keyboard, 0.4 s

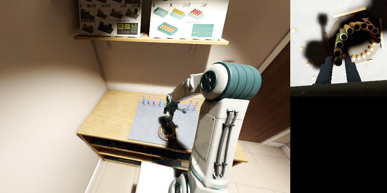R 179 630 442, 2 100 0, -31 1 -95, 22. Base. Camera 1550, 0 66 75, 100 0 0

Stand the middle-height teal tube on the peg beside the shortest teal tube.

> r6 s1
